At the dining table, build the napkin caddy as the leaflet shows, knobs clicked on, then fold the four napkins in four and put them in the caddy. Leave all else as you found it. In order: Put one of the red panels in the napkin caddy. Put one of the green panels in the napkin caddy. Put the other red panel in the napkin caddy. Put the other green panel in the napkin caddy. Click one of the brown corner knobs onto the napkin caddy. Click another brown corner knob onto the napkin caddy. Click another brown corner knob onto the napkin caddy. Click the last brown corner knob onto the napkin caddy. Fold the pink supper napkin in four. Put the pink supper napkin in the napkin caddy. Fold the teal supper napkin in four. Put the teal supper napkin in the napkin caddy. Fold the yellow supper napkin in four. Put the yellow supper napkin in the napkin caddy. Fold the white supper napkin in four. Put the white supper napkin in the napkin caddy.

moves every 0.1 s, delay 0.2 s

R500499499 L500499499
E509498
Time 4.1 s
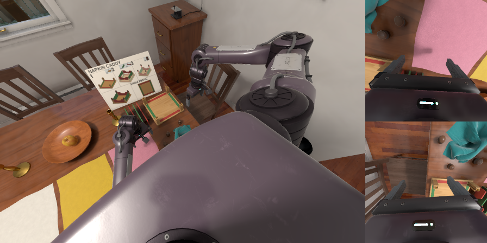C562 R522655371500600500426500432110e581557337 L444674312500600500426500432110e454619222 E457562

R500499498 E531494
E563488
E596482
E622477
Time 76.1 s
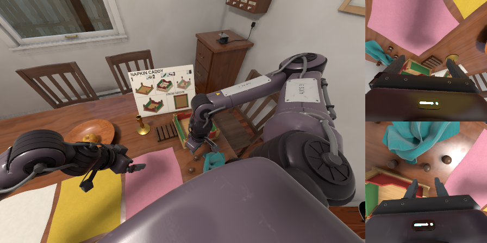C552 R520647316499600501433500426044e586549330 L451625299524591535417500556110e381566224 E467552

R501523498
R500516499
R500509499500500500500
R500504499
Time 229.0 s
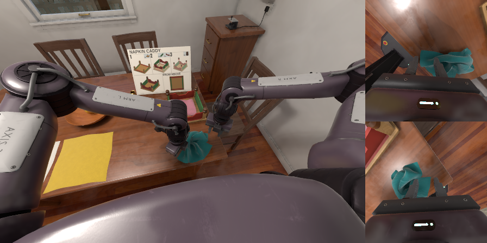C556 R541646325500600500590500457040e602544306 L498647305500600500553500585040e434544299 E488556

R494502493 L502501499
hold
R499499499
hold
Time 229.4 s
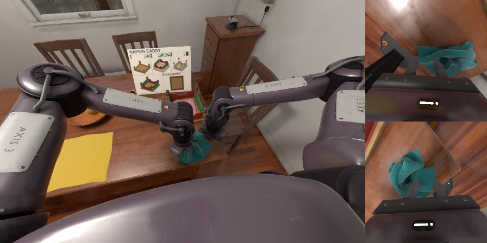C556 R536648320500600500587500451040e600546308 L501648304500600500556500583040e436545299 E488556

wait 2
R500500500
L498499499
hold
R499499499
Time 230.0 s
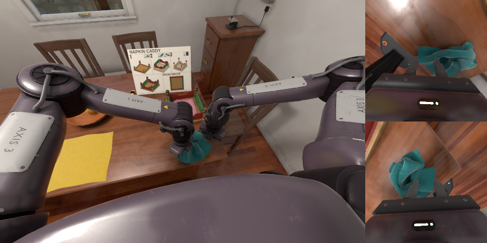C556 R536649320500600500587500452040e600546308 L501648305500600500556500583040e436545299 E488556

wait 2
R500502499 L499503499501501500500
R500506499 L498507500
R500512499500499500500 L497512501
R500517500500498501500e496507504 L497517502
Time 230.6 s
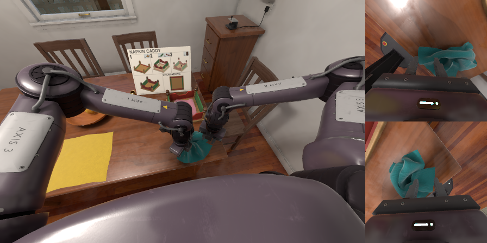C556 R536649320500600500587500452040e600547309 L501649305500600500556500583040e436546299 E488556

R501521500 L497521502
R501521499500499500500 L498522501500501500500
R500517498500499500500 L500518499
R499512499500499500500 L501512499
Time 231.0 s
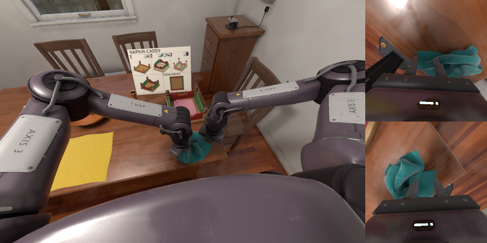C556 R536658320500600500588500453040e598551310 L499658306500600500556500583040e437551299 E488556

R500509499 L502509498
R500507499 L503507498
R500504499 L502504497
R499502499 L501502498
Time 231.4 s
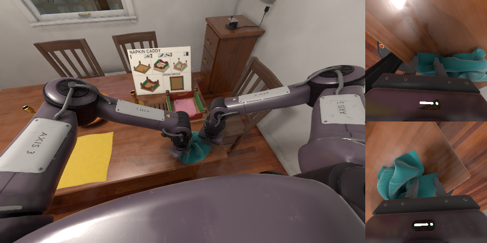C556 R537664320500600499589500454040e597553310 L500664306500600500557500582040e439554299 E488556

hold
hold
hold
hold
